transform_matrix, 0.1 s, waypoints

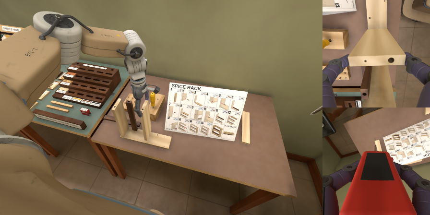R 449 -146 654, 25 0 -97, 10 99 3, 34, tips 0 -26 145, 0 25 146. L 462 368 283, 3 -3 -100, -96 -27 -2, 72, tips 0 46 146, 0 -43 146. Base. Camera 85 43 827, 57 35 -74, 52 -86 0
right matrix: -0.963 0.101 0.249 0.449 0.105 0.994 0.005 -0.146 -0.247 0.031 -0.968 0.654; gripper: 0.034; thumb: 0.000 -0.026 0.145; index: 0.000 0.025 0.146
left matrix: 0.268 -0.963 0.026 0.462 -0.962 -0.269 -0.035 0.368 0.041 -0.016 -0.999 0.283; gripper: 0.072; thumb: 0.000 0.046 0.146; index: 0.000 -0.043 0.146
base: 0.000 0.000 0.000

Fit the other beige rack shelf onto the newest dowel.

right matrix: -0.963 0.101 0.248 0.449 0.105 0.994 0.005 -0.146 -0.246 0.031 -0.969 0.654; gripper: 0.020; thumb: 0.000 0.013 0.124; index: 0.000 -0.027 0.111
left matrix: 0.269 -0.963 0.026 0.461 -0.962 -0.269 -0.035 0.367 0.041 -0.016 -0.999 0.283; gripper: 0.057; thumb: 0.000 0.001 0.132; index: 0.000 0.019 0.117
